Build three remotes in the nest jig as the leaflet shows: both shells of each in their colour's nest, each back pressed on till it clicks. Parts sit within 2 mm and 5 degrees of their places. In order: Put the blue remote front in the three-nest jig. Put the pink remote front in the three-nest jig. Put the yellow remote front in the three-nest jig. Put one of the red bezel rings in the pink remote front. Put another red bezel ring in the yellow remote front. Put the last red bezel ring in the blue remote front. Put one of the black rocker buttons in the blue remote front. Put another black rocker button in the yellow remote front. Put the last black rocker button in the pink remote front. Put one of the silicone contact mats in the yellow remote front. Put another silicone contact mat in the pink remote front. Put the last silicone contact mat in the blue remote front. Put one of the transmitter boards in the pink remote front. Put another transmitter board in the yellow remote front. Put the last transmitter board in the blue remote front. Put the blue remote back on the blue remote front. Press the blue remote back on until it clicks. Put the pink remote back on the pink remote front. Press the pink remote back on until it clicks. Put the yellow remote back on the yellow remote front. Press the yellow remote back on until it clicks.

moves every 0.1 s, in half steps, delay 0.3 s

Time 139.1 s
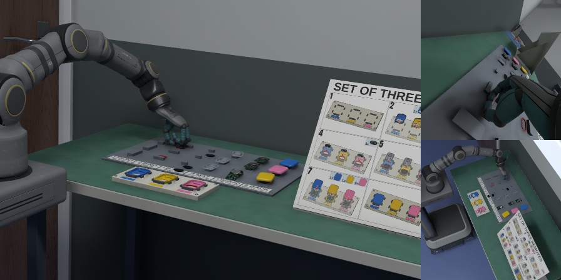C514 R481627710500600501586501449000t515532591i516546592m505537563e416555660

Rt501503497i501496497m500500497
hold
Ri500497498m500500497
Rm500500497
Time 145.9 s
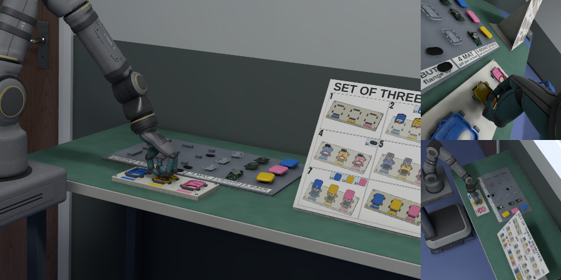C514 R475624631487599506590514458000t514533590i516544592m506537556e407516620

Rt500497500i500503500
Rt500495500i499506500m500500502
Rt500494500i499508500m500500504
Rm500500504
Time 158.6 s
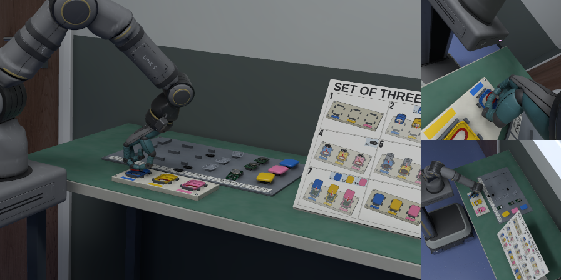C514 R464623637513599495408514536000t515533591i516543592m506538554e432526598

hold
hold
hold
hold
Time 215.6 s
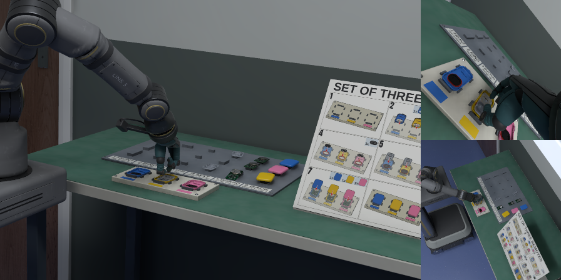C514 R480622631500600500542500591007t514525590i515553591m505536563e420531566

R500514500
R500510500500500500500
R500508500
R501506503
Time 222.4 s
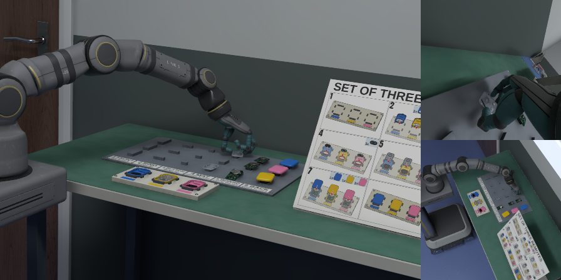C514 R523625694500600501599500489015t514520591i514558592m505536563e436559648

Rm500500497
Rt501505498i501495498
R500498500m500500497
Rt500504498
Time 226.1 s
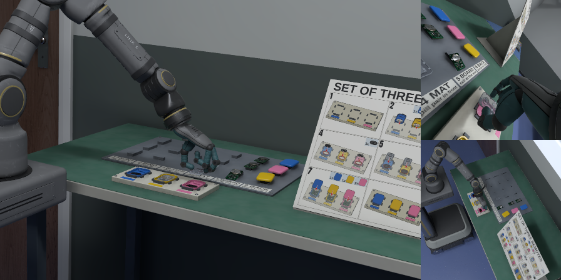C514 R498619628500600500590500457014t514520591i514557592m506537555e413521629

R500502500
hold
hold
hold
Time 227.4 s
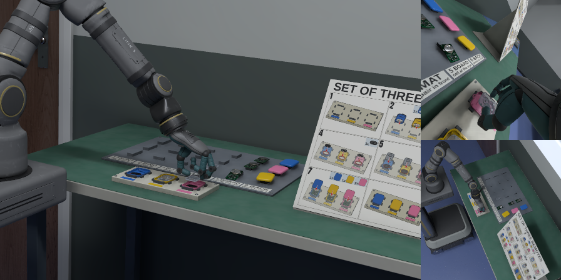C514 R496622623500600500589500454014t514520591i514557592m506537555e413521629

hold
R500502500
hold
hold
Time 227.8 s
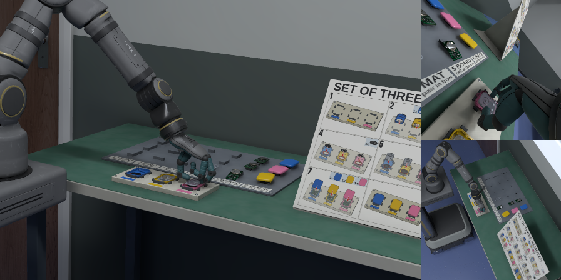C514 R496624623500600500589500454014t514520591i514557592m506537555e415523632

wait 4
Rt500502499i500497499
Rt499500500i500499500
Rt500499500i500501500
Rt500498500i500502500
Rt500497500i500503500
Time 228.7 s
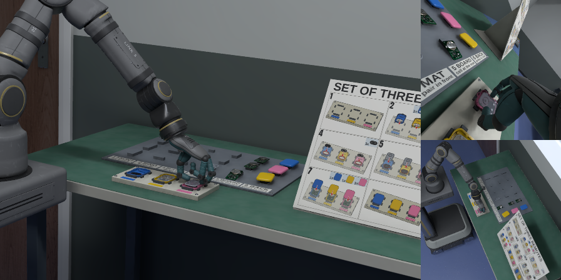C514 R496624623500600500589500454014t514520591i514557592m506537555e415523632

Rt499493500i499508499m500499503
Rt498491500i499511499m500500505
Rt499493500i499509499m500500506
Rt499496500
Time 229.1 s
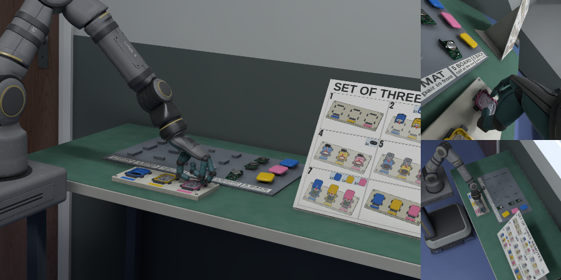C514 R496624623500600500589500454018t514518591i514559592m506537555e415523632

Rm500500503
R500496500
R500488500
R500482500
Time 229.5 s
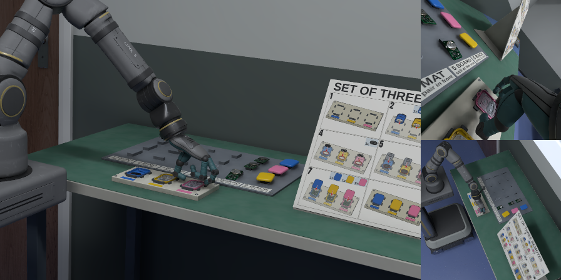C514 R496624623500600500589500454031t513510591i513569591m506537561e415523632

R500482500
R500486500
R502492501
hold
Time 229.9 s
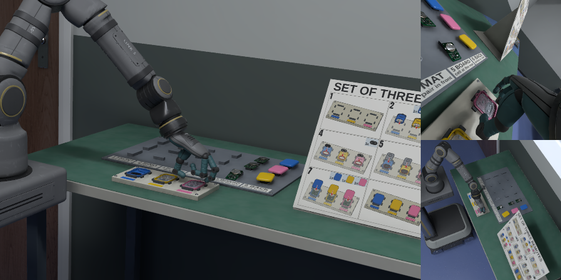C514 R496622623500600500589500454032t512509591i513570591m506537562e414522631

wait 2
R499494502t501505499i500495500
R502490507
R507484526
R514484553t500505499i500496499
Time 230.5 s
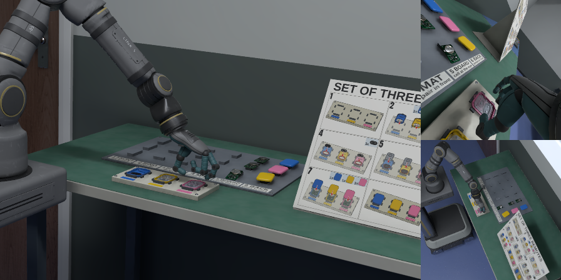C514 R496621623500600500589500454032t512509591i513570591m506537562e413521630

R524488589t500501500i500499500
R530494621t500502500i500496499
R534500640t501507499i501491498m500500497
R533506646t500499501i500501501m499500500
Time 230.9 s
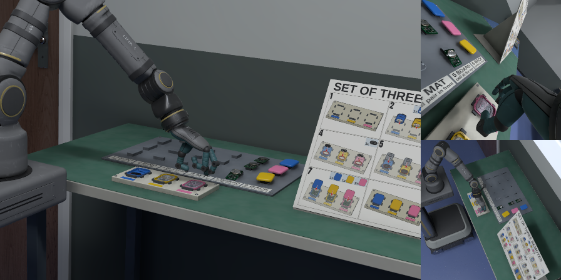C514 R497619627500600500589500454024t513515590i513564591m506537562e413521630

R529512629
R524516604m500500502
R515518566t500498500
R510514536
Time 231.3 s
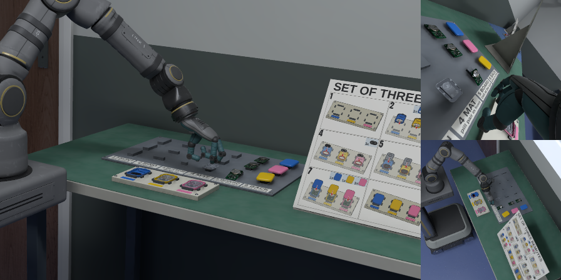C514 R502619647500600500589500454016t513519590i514559590m505537561e416527637

hold
R502504505
hold
hold
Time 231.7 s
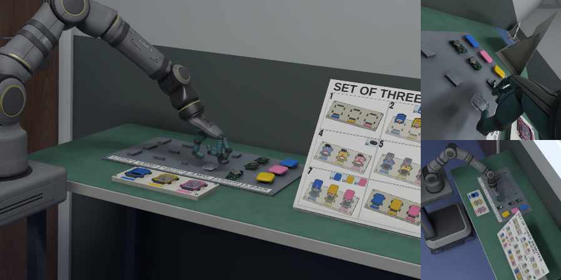C514 R504621659500600500589500454023t513515591i514564592m505537562e419533643

R500500500
hold
R500502500
R500510500
R500520500
R500524500
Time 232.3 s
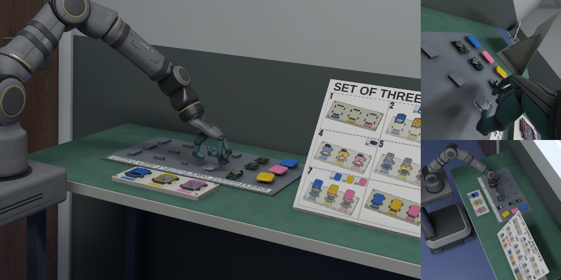C514 R505622661500600500589500454023t513515591i514564592m505537562e419533643

R500522500
hold
hold
hold
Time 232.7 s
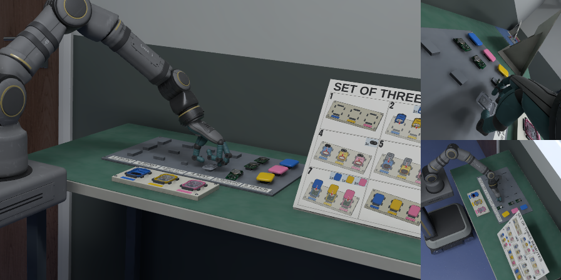C514 R505625661500600500589500454023t513515591i514564592m505537562e420535644

hold
Rt500502500i500497500
Rt501505500i501495500
R503500499i501495500
Ri501495500
Rt500502500i500495500
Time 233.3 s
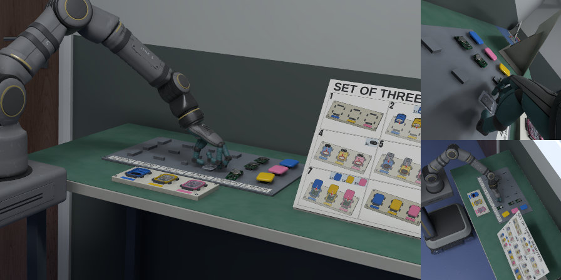C514 R505626661500600500589500454023t513515591i514563592m505537562e420535645

R500500500t500502500i500495500
Rt500499499i500499499
Rt500501499i501497498m500500498
Rt500502499m500500497
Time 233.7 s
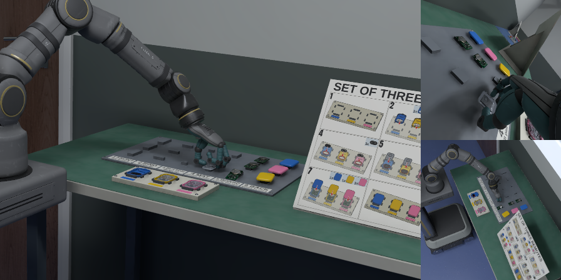C514 R505626661500600500589500454015t514519591i515558592m505537562e420535645

Rt500504499i500496499
Ri500496499m500500497
hold
R502498501m500500497
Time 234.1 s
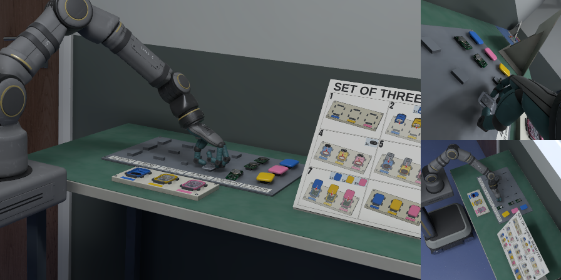C514 R505626661500600500589500454015t514519590i515557591m505537560e420535645

R502496501
R502494501
R500492500i501495498m500500498
R500490500
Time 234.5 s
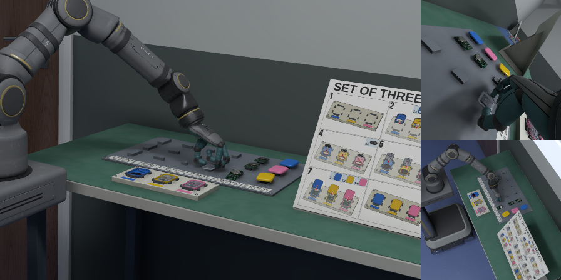C514 R505626661500600500589500454014t514520591i514557592m505537557e420535645

hold
hold
hold
hold
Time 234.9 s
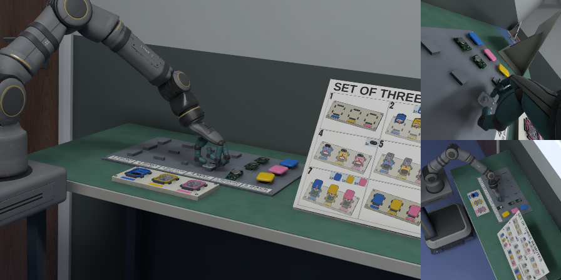C514 R505625661500600500589500454014t514520591i514557592m505537555e420535644

R501492498
R501486498
R497476497
R491470496
R469472486
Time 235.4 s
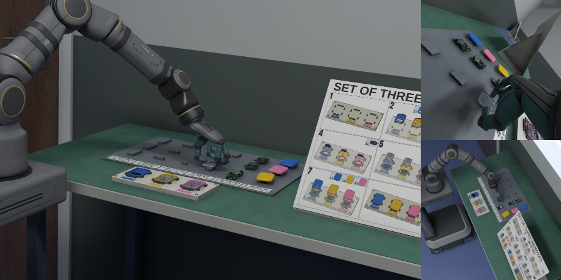C514 R505624661500600500589500454014t514520591i514557592m505537555e420535644

R444476474
R415486458
R396492447e433442457
R383498442
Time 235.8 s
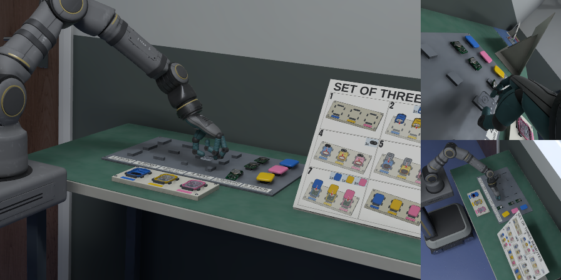C514 R502620659500600500589500454014t514520591i514557592m505537555e418532642

R378500440
R376502439
R379504440
R396510447
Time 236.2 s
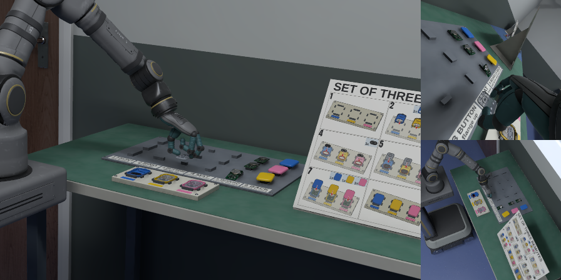C514 R486618651501600501589500454014t514520591i514557592m505537555e407523636

R418514457
R448516473497502501500
R471514487
hold
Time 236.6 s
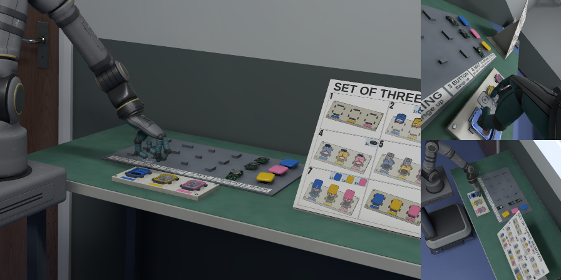C514 R468619642501600501589500454014t514520591i514557592m505537555e398515625

hold
hold
hold
R502508501501500503500
